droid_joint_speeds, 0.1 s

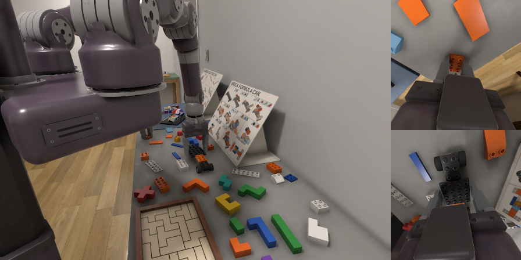R joints -29 72 16 72 0 20 -33, 444 21 43, 0 0 -100, 88 -47 0, 71. L joints 26 74 23 62 0 21 -115, 452 377 12, 0 0 -100, -100 -2 0, 31. Torso joints 846. Base. Camera -133 -529 447, 67 64 -37, 68 -73 -3

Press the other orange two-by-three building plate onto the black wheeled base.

[0.00, 0.00, 0.00, 0.00, 0.00, 0.00, 0.00, 0.25, 0.00, 0.00, 0.00, 0.00, 0.00, 0.00, 0.00, 1.00, 0.000, 0.000, 0.000, 0.00]
